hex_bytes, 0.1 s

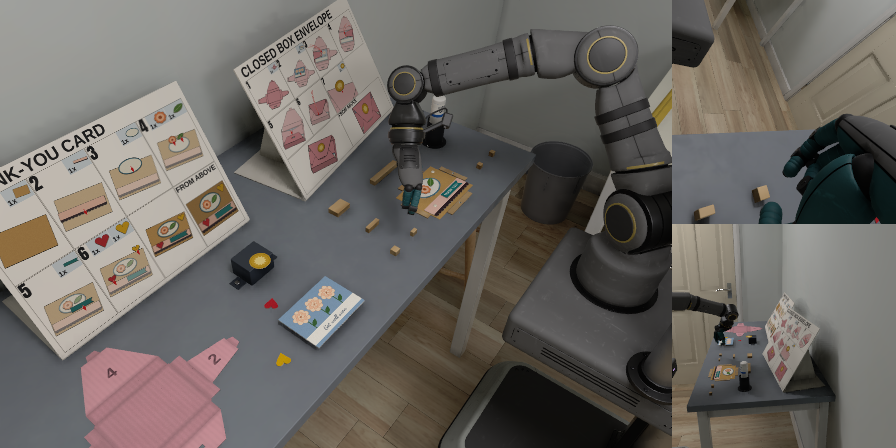R 136 679 768, 1 100 1, -4 1 -100, 15, tips 14 20 90, 14 58 92, 5 37 62. Base. Camera 765, 0 69 73, 100 0 0

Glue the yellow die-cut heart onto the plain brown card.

78F94D7FA7FE8039DAD00800800800800800800800800800800800800
